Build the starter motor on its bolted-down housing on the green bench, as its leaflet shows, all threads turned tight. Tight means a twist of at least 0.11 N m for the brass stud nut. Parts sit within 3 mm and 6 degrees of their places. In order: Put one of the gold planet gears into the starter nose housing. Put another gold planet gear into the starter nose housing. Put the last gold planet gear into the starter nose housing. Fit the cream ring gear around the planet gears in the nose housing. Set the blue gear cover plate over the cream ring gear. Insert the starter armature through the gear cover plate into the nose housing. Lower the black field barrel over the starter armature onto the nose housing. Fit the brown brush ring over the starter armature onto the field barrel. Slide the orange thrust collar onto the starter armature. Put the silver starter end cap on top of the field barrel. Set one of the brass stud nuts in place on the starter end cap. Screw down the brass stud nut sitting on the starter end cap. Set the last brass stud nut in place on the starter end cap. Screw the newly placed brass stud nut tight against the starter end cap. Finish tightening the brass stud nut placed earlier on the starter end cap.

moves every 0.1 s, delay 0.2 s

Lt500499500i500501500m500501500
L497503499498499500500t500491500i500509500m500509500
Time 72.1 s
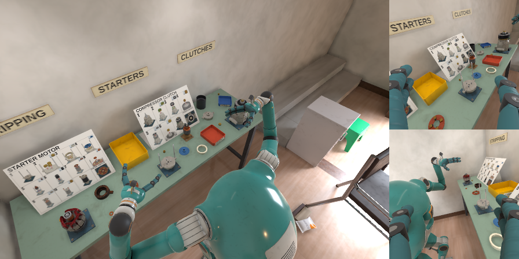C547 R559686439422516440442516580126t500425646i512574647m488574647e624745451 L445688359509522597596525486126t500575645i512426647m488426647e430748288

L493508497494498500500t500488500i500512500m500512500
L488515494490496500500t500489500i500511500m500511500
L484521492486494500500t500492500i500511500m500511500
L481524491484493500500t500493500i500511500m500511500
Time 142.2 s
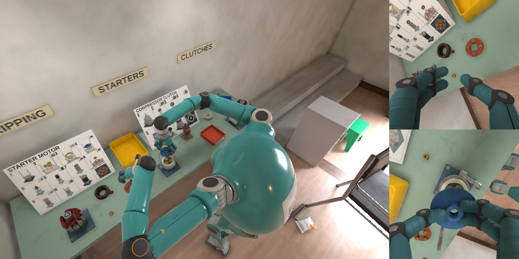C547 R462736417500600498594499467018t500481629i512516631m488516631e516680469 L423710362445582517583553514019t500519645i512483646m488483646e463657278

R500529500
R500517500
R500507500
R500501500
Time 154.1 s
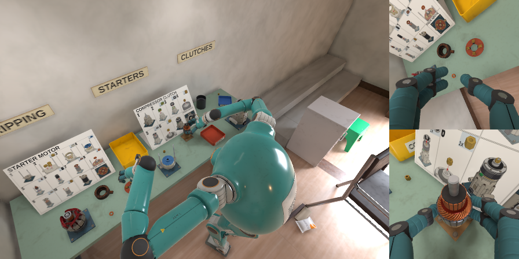C547 R490746479424564506507499600044t500469645i512531647m488530646e604710503 L423710362445582517583553514019t500519645i512483646m488483646e463656278

R495450486500497500500
R490458473500494500500e474484507
R485468462500491500500e464495504
R482473456500489500500e457501501
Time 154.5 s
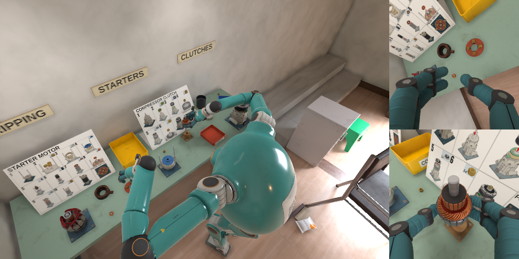C547 R488728473424564502502499600044t500469645i512531647m488530646e597701507 L423710362445582517583553514019t500519645i512483646m488483646e463656278

R481474455500489501500e455501498
R482475455500489501500e454500496
R482475456500489501500e453497493
R482476456500489500500e452494490
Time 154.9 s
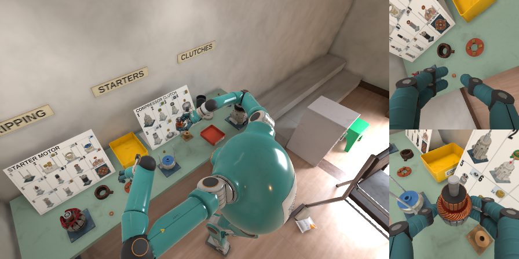C547 R479717453424564490486499599044t500469645i512531647m488530646e577701506 L423710362445582517583553514019t500519645i512483646m488483646e463656278

R482474455500489500500e452491487
R483475455500489500500e453489485
R483477455499489500500e455489483
R482485456499490501500e460493480
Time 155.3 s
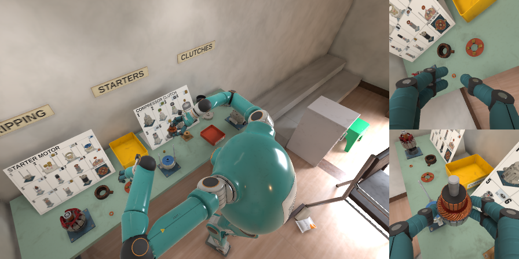C547 R471707434427564478469498595044t500469645i512531647m488530646e556698501 L423710362445582517583553514019t500519645i512483646m488483646e463656278

R484496460500491501500
R490519475500494501500
R497542491
R501551500
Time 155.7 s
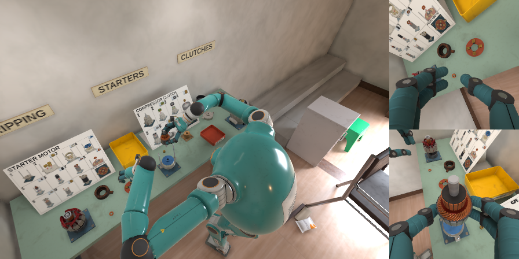C547 R464707417430564468457498590044t500469645i512531647m488530646e542698494 L423710362445582517583553514019t500519645i512483646m488483646e463656278

R502547500
R501536500
R501524500500499500500
R501510500
